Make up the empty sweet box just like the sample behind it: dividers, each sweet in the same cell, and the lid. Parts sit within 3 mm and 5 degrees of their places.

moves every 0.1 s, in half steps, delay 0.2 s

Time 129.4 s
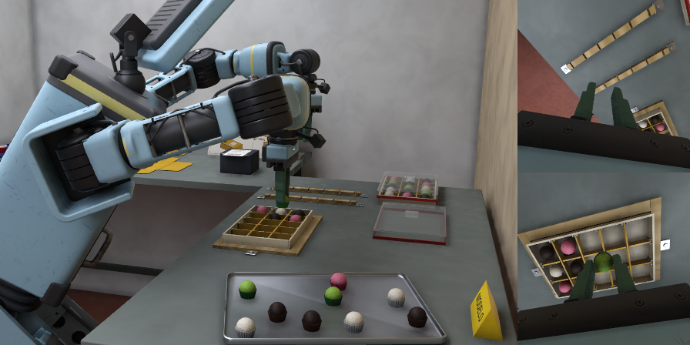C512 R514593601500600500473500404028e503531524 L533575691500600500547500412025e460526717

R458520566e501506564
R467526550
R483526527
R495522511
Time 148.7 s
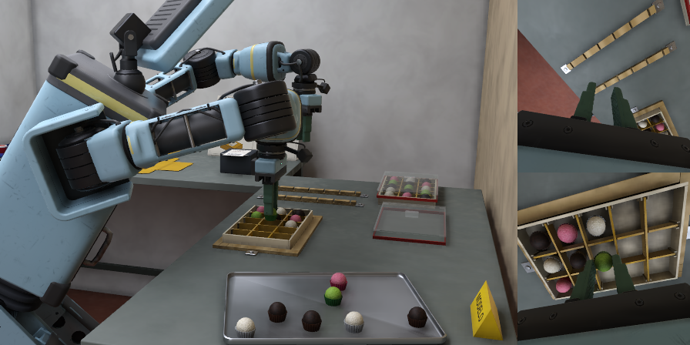C512 R509603606500600501473500404027e505535530 L533575691500600500547500412025e460526717

R500514500
R500508500500500500504
hold
R500502500
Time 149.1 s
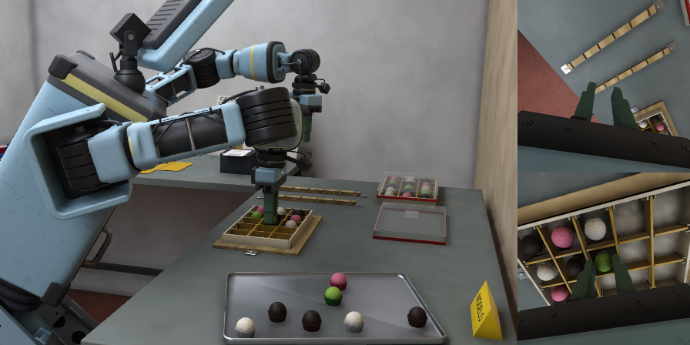C512 R509608606500600501473501404027e506537530 L533575691500600500547500412025e460526717

hold
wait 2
R498488499
R498474496
R501462478
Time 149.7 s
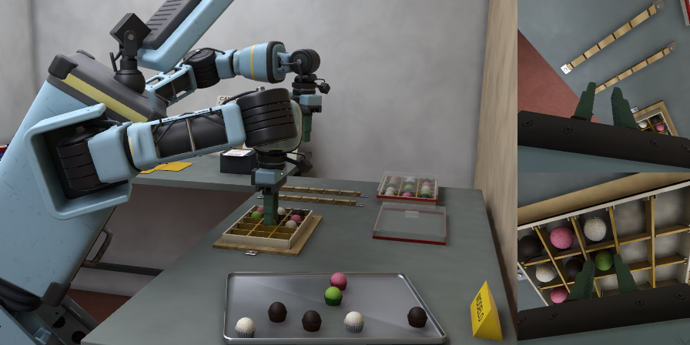C512 R509609606500600501473501404031e506537530 L533575691500600500548500412025e460526717

R501458457500500500504
R501462430e482478431
R502470406e474480408
R502478396
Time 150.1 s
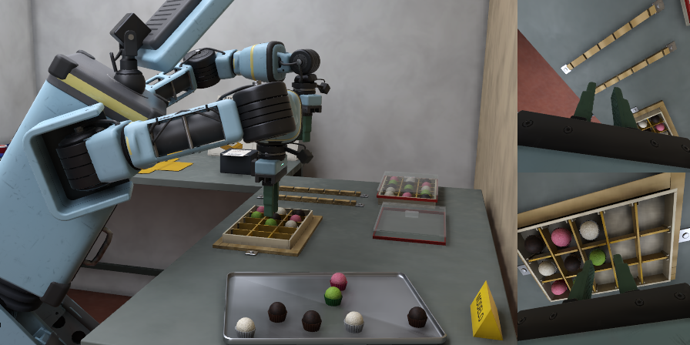C512 R509601602500600501473501404034e504534525 L533575691500600500547500412025e460526717

R502484394
R502490394
R502490394
R502492394e445514408
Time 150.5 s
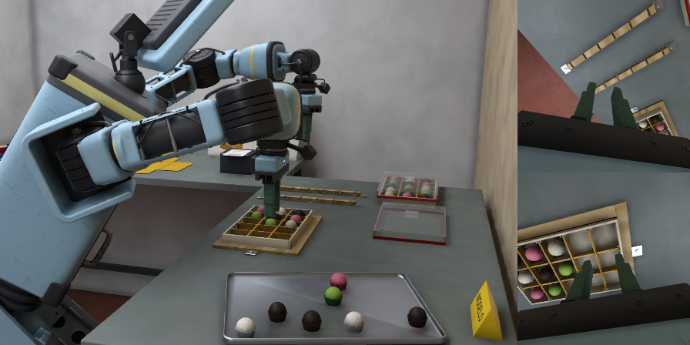C512 R509596580500600501473501404035e498532504 L533575691500600500547500412025e460526717

R502494394e441518414
R501496391e434522417
R503500392e429526421
R503500392
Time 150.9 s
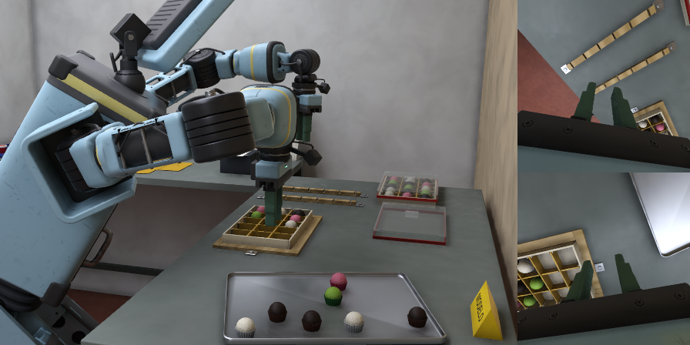C512 R510594557500600501473501404035e486536483 L533575691500600500547500412025e460526717

R502502394
R502502394
R502504394
R502508394
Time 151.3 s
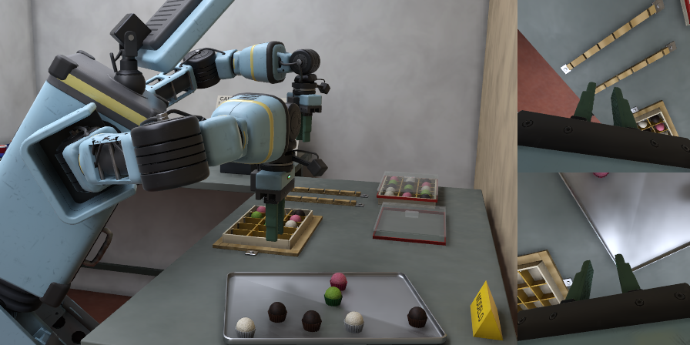C512 R510594533500600501473501404035e470543467 L533575691500600500547500412025e460526717

R502510394
R502514396
R501518401
R503522416
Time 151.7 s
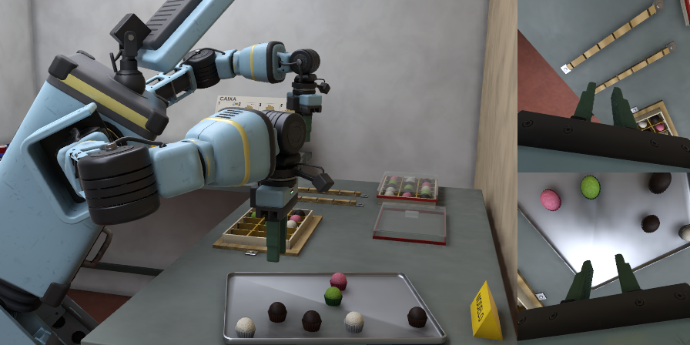C512 R511596509500600501473501404035e454551458 L533575691500600500547500412025e460526717

R502524435
R500524461
R500522483
R501514496
